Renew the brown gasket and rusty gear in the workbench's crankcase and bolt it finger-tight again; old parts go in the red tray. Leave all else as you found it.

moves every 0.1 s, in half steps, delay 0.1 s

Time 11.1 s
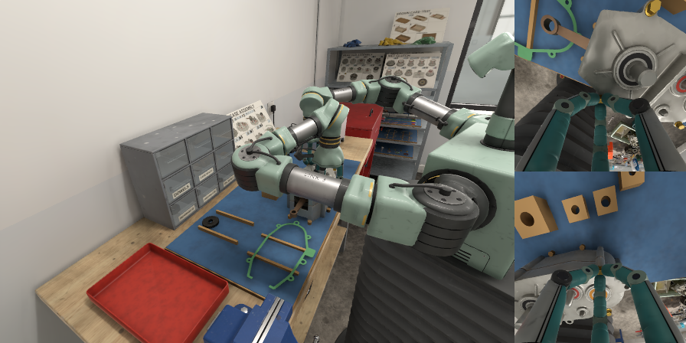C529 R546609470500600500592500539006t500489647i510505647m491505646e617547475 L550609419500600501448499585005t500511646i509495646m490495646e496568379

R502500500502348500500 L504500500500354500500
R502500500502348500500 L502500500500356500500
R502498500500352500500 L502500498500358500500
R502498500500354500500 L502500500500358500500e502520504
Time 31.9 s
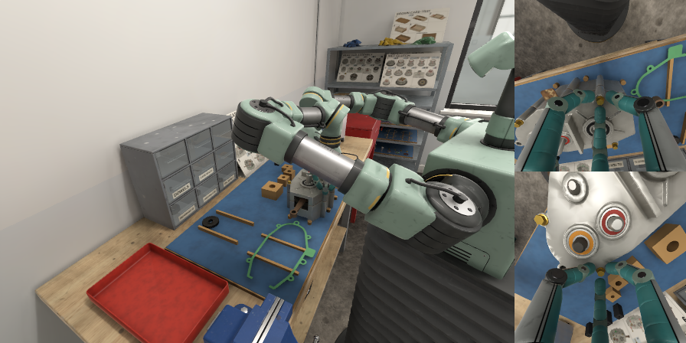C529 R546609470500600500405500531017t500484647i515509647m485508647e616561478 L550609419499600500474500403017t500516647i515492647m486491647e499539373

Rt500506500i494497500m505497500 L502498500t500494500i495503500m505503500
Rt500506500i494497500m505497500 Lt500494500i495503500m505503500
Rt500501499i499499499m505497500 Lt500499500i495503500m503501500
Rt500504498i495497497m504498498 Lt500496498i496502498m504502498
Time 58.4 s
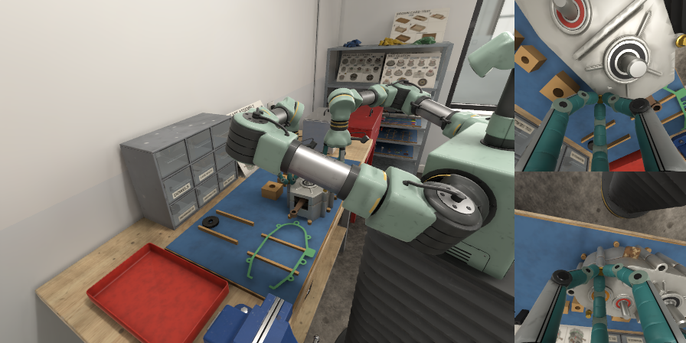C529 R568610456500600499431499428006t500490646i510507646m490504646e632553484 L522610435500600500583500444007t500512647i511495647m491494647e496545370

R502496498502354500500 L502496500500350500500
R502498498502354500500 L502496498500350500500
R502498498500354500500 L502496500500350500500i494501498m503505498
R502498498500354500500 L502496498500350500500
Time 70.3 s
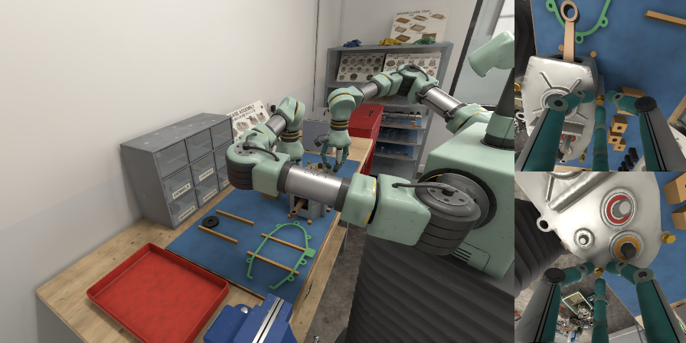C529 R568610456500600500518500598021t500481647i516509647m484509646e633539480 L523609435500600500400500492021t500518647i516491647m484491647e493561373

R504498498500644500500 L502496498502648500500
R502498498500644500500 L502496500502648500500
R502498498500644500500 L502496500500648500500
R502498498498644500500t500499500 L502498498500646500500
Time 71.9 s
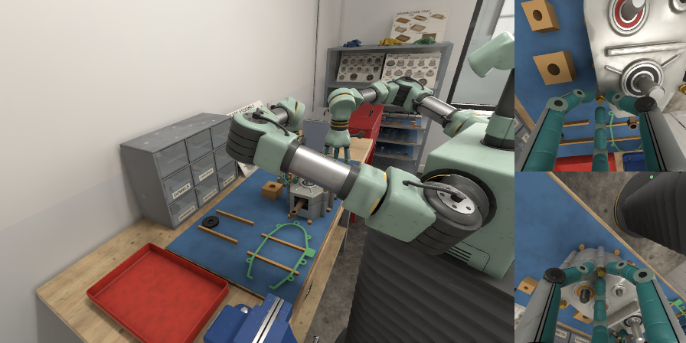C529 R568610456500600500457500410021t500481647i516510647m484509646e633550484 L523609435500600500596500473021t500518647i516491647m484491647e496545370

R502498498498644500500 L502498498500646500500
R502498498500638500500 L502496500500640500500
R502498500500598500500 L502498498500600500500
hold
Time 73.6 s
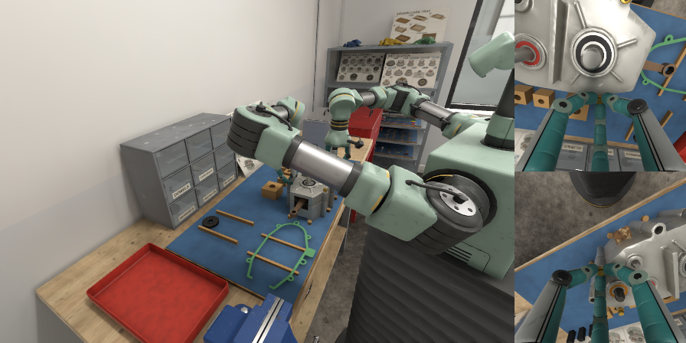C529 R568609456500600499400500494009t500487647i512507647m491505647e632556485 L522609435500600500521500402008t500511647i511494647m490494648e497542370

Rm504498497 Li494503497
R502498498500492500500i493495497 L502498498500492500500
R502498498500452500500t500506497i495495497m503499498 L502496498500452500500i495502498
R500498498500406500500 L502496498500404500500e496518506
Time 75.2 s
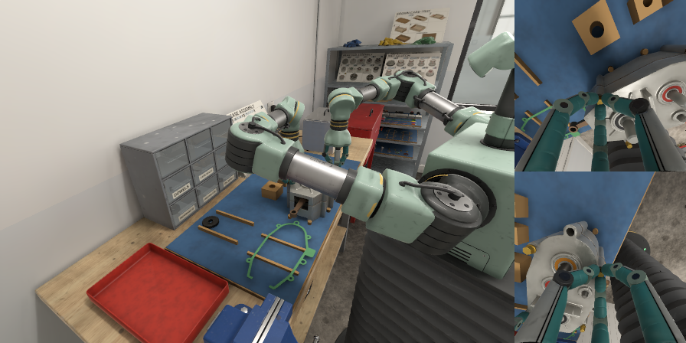C529 R568609456500600499582499443006t500490647i510505647m489506647e633544482 L523609435500600500539500592007t500511646i510494647m490494647e494550371

R502498498500354502500 L502496498500352500500
R504498498500354502500 L502498498500352500500
R504498498502354500500i494498498 L502498498500350500500e497534510
R504498498502354500500 L502498498500350500500
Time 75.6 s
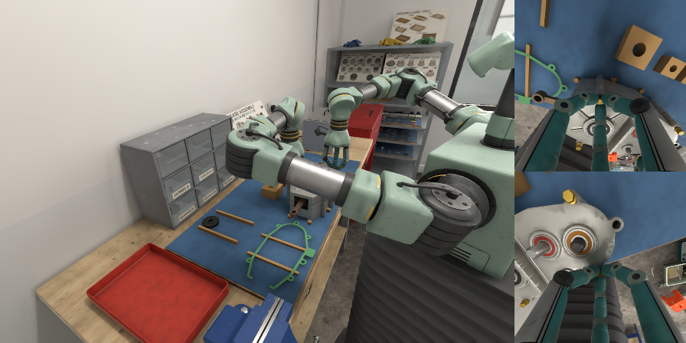C529 R568609456500600499597500525006t500490647i510505647m489506646e633542481 L523609435500600501454500589007t500511646i510494647m490495647e493554371

R504498498502354500500 L502498498500350500500
R504498500500354500500 L502496498498350500500
R504498500500354500500 L502498500498350500500
R504498500500354500500 L502498500498350500500
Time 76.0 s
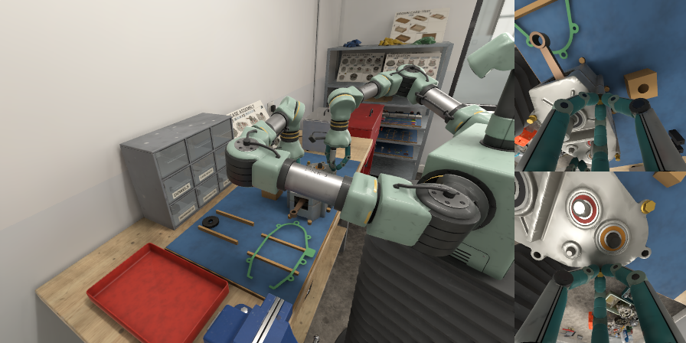C529 R568609456500600500544500590006t500490647i510505647m489506646e633540480 L523609435500600500402500520007t500511646i509494647m490495647e493559372

R504498500500354500500 L502498498500352500500
R504498502500354500500i494499497m507496496 L502496498500352500500
R504498502500354500500 L502498498500350500500
R502498502500356502500 L502498500500350500500e503542514
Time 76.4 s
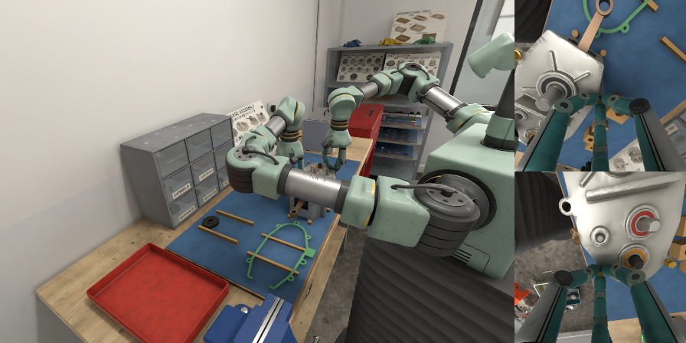C529 R568609455500600500460500592006t500490647i510506647m490506646e633538479 L523609435500600500422500438007t500511646i510494647m490494647e493564373

R502498502500356502500 L502498500500350500500i495504497m506504496
R502498502500362502500 L502498500500360500500
R502500502500402500500 L502498500500400500500
R502498502502448500500
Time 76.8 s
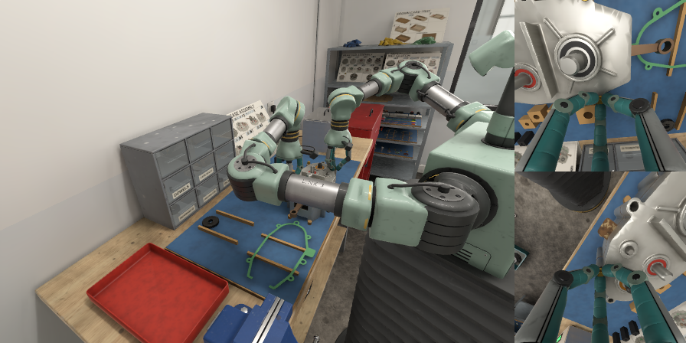C529 R568609456500600499405500532006t500490647i509506647m490506646e633536479 L523609435500600501497501400006t500511646i510495647m490495646e493571375

L502498498500484500500
hold
hold
R500498502500508500500t500504498i495499498m505497497 L502498498500508500500t500497499i496503498m504503498
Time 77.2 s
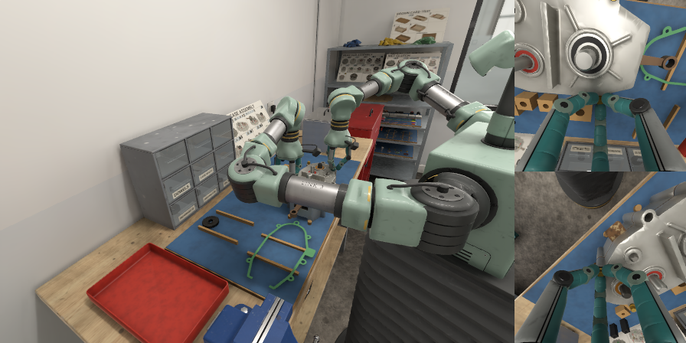C529 R568609456500600500402500519006t500490647i510506647m490506646e633536479 L523609435500600501510501401007t500511646i510495647m490495646e493572375

R500498502500524500500t500501499i498499499m502499499 L502498498500522500500t500499499i499501499m501501499
R500498500500562500500t500499500i501500500m499500500 L502496498500562500500t500501500i501500500m499500500
R502498500500602500500t500498500i502501500m498501500 L502498500500604502500t500502500i502499500m498499500
R502498500500632500500t500497500i503502500m497502500 L502496500500634502500t500504500i503498500m497498500
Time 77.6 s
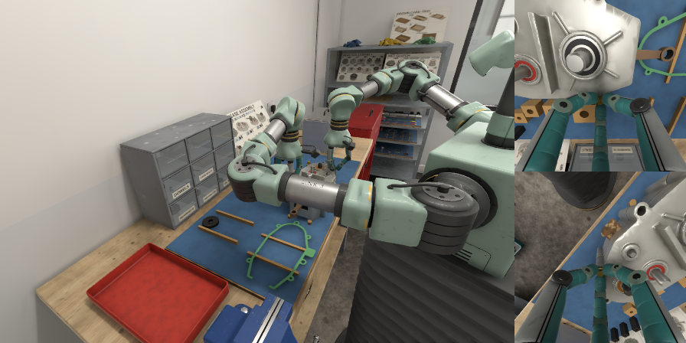C529 R568609456500600499407500538008t500488647i511506647m490506646e633536479 L523609435500600500490500400009t500512646i511494647m489495647e493572375

R502498500500642500500t500496500i504503500m496503500 L502496500500646502500t500505500i504498500m496497500
R502498498500644500500t500493499i505503499m495503500 L502496498500648500500t500505500i504497500m496497500
R502498498500644500500t500495499i503502499m497501500 L502498496500648500500i503498500
R502498498500644500500i502501500 L502498498500646500500
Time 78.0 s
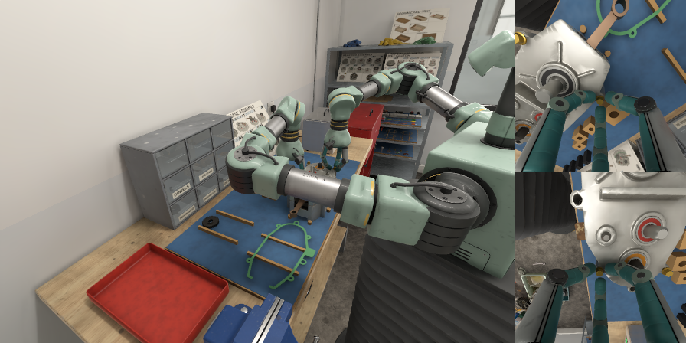C529 R568609456500600499465501594019t500482647i515509646m485509646e633538480 L523609436500600500419500442018t500518646i515492647m485492646e493565374

R502498498500644500500t500501500m499500501 L502496498500646500500
R502498498500644500500t500501500 L504496498500646500500e504474498
R502498498500644498500 L504496498500648500500
R502498498500644498500 L502498498500648500500
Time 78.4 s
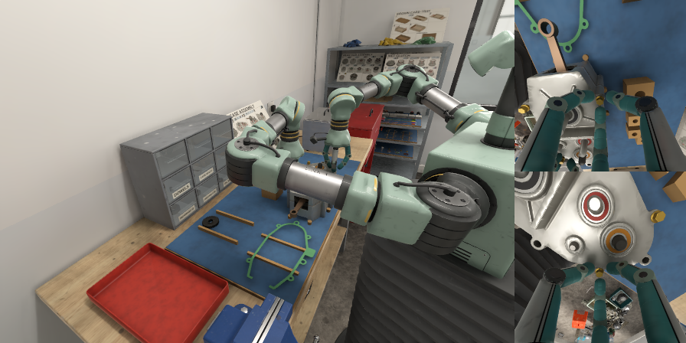C529 R568610456500600499548501588021t500482647i516510647m484509647e633540481 L523609435500600500403500524021t500518646i516491647m484491646e493559372

R502496498500644498500 L502496498500648500500
R502498498500644500500 L502498498500648500500
R502498498500644500500 L502498498500648500500
R502498498500644500500 L502498498500648500500
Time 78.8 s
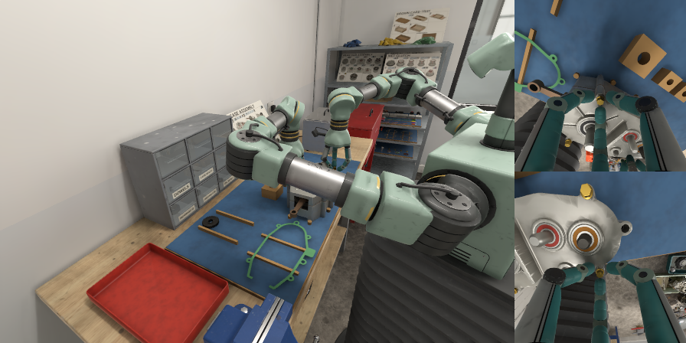C529 R568609456500600499598500522021t500482647i516510647m484509647e633542481 L523609435500600500457500590021t500518646i516491647m484491646e494555371

R502498498500644500500 L502496500502648500500
R502498500500644498500 L502496498500646500500
R502498498500644498500 L502496498500646500500
R502498498500644498500 L502498498500648500500
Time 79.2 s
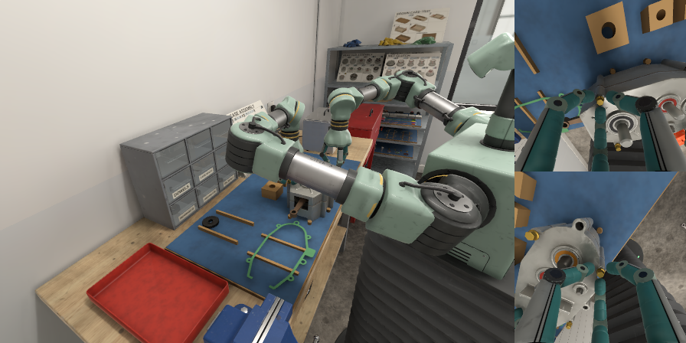C529 R568609456500600499581500441021t500482647i516510647m484509647e633544482 L523609435500600500541500591021t500518646i516491647m484491646e494550371

R502498498500644500500 L502498500500648500500
R502496498500644500500 L502498498500648500500
R502498498500644500500 L502496498500648500500
R502498498500644498500 L502496498500648500500
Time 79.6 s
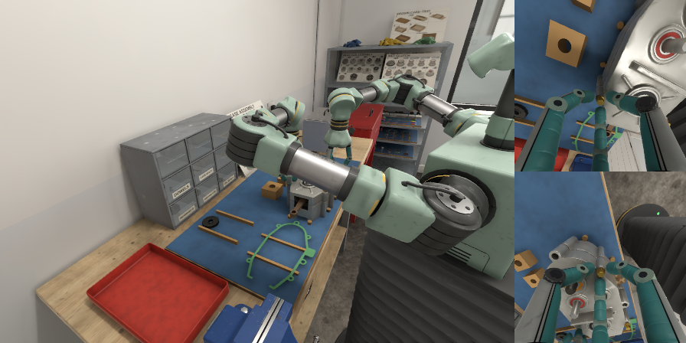C529 R568609456500600499509499400021t500482647i516510647m484509647e633547483 L523609435499600500596501527021t500518646i516491647m484491646e495547371

R502498498500644498500 L502498498500648500500
R502498498500644500500 L502498498500646500500
R502498498500644500500 L502498498500646500500
R502498500500644500500 L502498498500648500500
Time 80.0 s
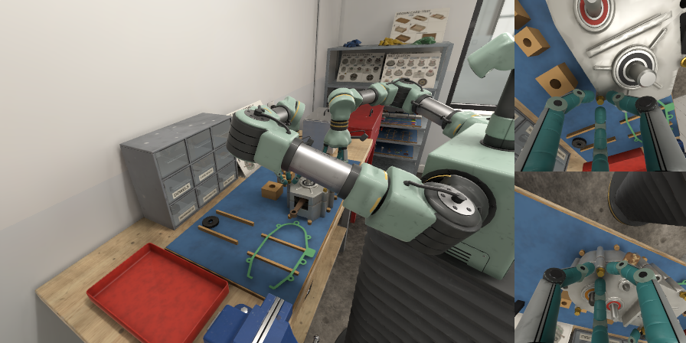C529 R568609456500600500424499435021t500482647i516510647m484509647e632552484 L523609435500600500576500435021t500518646i516491647m484491646e496543370

R502498498500636500500 L502496500500640500500
R502498498500596500500 L502498498500600500500
R502498498500550500500 L502496498500552500500
L502498498
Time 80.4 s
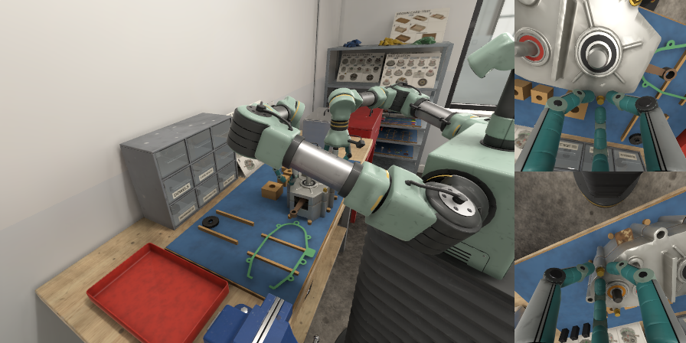C529 R568610456500600500400500492021t500482647i516510647m484509647e632556485 L523609435500600500522500402021t500518646i516491647m484491646e497542370

hold
R502498498500500500500
Rt500504500i496498500m504498500 Lt500497500i496502500m503502500
Rt500505500i496497500m505497500 Lt500496500i495503500m504502500
Rt500505500i495497500m505497500 Lt500496500m504502500
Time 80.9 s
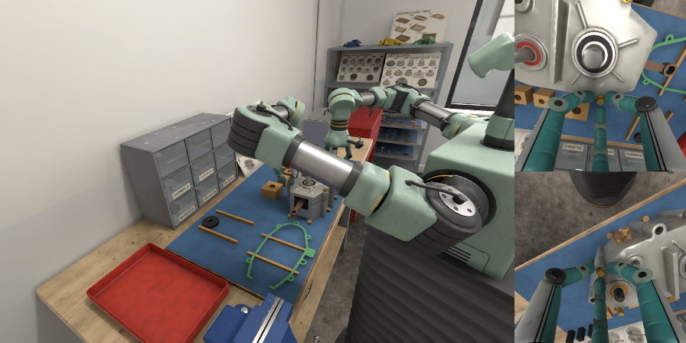C529 R568610456500600500400500494018t500484647i515509647m485508647e632556485 L523609435500600500521500402018t500517646i515492647m485492647e497542370

Rt500505500i495497500m505497500 Lt500496500i495503499m504502500
Rt500505500i495497500m505497500 Lt500496500i495503499m504502500
Rt500500499i499500500m505497500 Lt500496500i495503500m504502500
Rt500502499i496498498m504498498 Lt500501500i500500499m502501500
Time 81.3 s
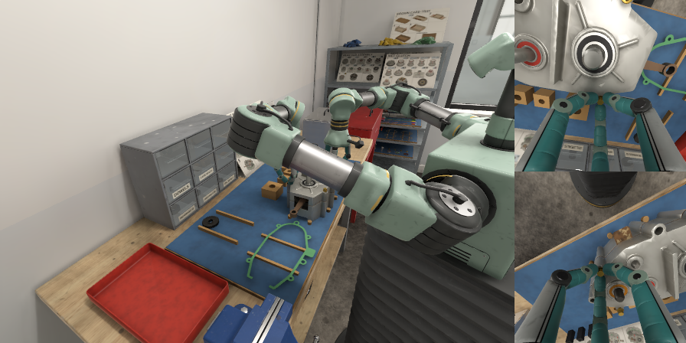C529 R568609456500600500400500494008t500488647i511507648m490506648e632556485 L523609435500600500521500402009t500513647i511494647m489494647e497542370

Rt500505497i493496495m506497495 Lt500497498i495502497m504503497
R502500498500492500500m506497496 L502498498500492500500t500496498i494503496m506503496
R502498498500452500500t500504498i495497497m504498497 L502498498500452500500i494503497m504502497
R502496498500406500500m504498498 L502496498500404500500t500497499i495503498
R502496498500370500500i496496498 L502496498500368500500e494522506
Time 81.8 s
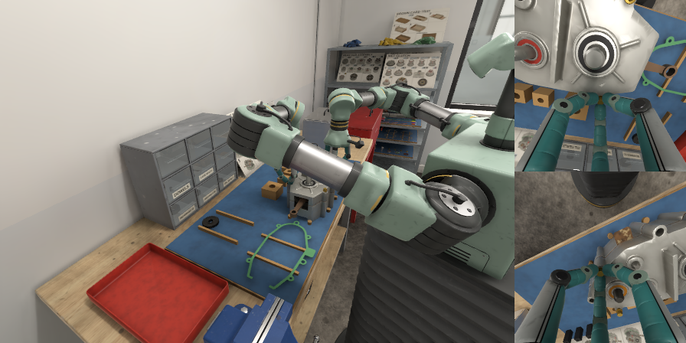C529 R568610456500600500401500487007t500488646i510507646m490505647e632555485 L523609435500600500527500404007t500512646i510494647m490494646e497542370

R502496498500358502500 L502496498500354500500
R502496498500354502500i495495497m506498497 L502498498500350500500i495503497m504503498
R502496498500354502500i495494497 L502498498500350500500t500497498
R504498500502354500500t500504498m507498497 L502498498500350500500t500496498i494503497
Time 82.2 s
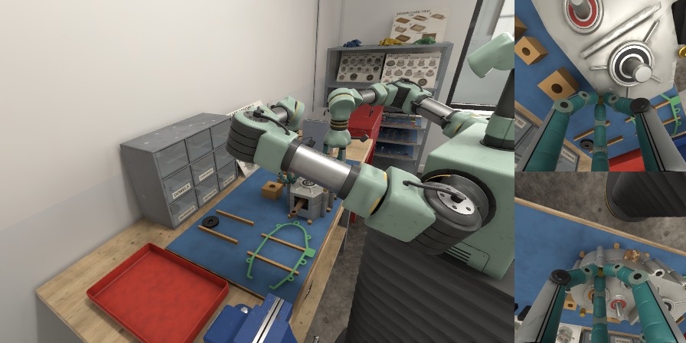C529 R568609456500600499440499420008t500488646i511507647m490505647e633551484 L523609435500600500588500453007t500512646i510495647m490494646e496545370

R504496500502354500500 L502496498500350500500m505503498
R504496500500354500500 L502496498500350500500
R502496500500354502500 L504496498500350500500
R504498500500356502500 L504498498500352502500
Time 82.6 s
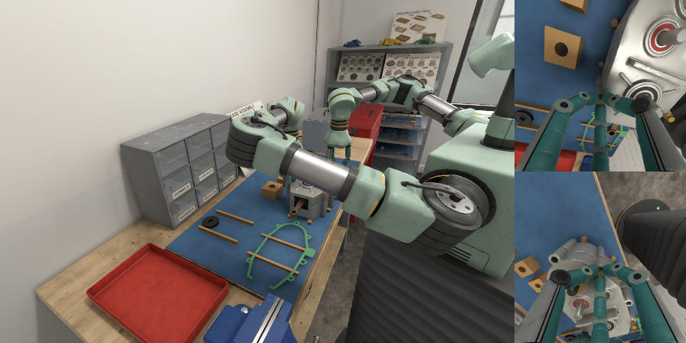C529 R568609456500600500522500402008t500489646i511507647m490505647e633547483 L522609435500600500592500539007t500512646i510495647m490495646e495548370

R504498500500356502500 L504498500500352502500
R504496500500354500500 L502498500500350500500
R502498500500354500500 L502498500500350500500
R502498500500354502500 L502498498500350500500
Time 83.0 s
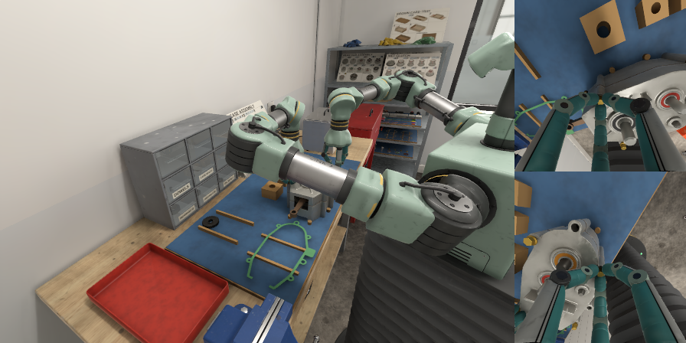C529 R568609456500600499593500462007t500489646i511504646m491507647e633543482 L523609435500600500518500598007t500512646i509494646m490495647e494552371

R502498500500354502500i494499498m506495497 L502498498500352500500i496504497
R502496500502354502500 L504496500500350500500
R502496500502354502500 L502496500500350500500e497532510
R502496498500354502500 L502496500500350500500
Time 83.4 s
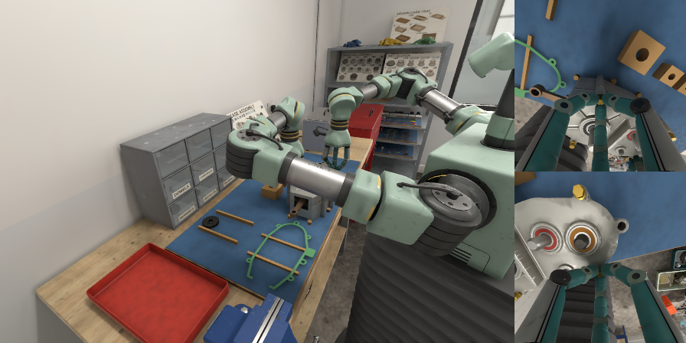C529 R568609456500600499593500536006t500489646i510504647m490506647e633541481 L523609435500600500444500583007t500512646i509494646m490495647e493555371

R502496500500354500500 L502496498500352500500
R502496498500354500500t500504499i494500498m506495496 L502496498500352500500
R502496498500354500500 L502496498498350500500
R502496498500354502500 L502496498498350500500
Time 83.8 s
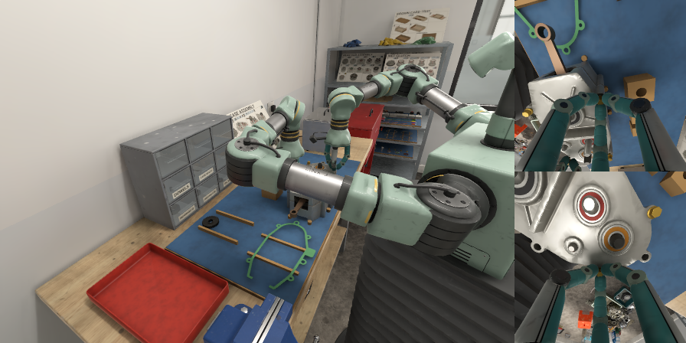C529 R568609456500600500523500597006t500488647i510505647m491506647e633539480 L523609435500600501400500499007t500512646i509494646m490495647e493561372

R502496498500354502500 L502496500500350500500
R502496498500354502500 L502496498500352500500
R502496498502354500500 L502498498500352500500
R502498500502354500500 L502498498500352500500i496505498m506502497e505542516
